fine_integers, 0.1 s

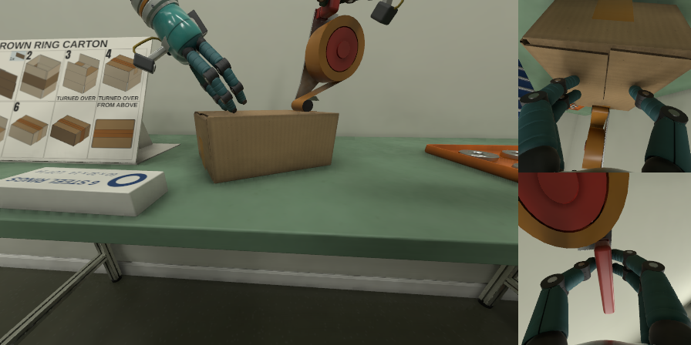R 578 -205 306, 97 24 1, -23 97 9, 15, tips 0 -17 144, 12 15 146, -12 15 146. L 548 -4 124, 9 -58 -81, 96 26 -8, 70, tips 0 44 145, 12 -43 147, -12 -43 147. Base. Head -8 22. Camera 189 -13 122, 92 -13 -37, -14 -99 0
57800,-20495,30557,-1194,15668,2536,1533,0,-1746,14428,1152,1450,14648,-1151,1544,14635,54799,-356,12376,15765,21065,-5979,7023,0,4441,14507,1152,-4321,14661,-1152,-4262,14654,0,0,0,-1386,3842

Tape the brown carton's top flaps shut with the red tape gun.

58006,-20464,29591,-1248,15809,2511,52,0,1414,12687,1152,-845,13616,-1151,-1201,13245,54966,-203,11266,15804,21280,-6078,7503,0,4975,14574,1152,-4242,14693,-1151,-4293,14656,5,-10,1,-1380,3842
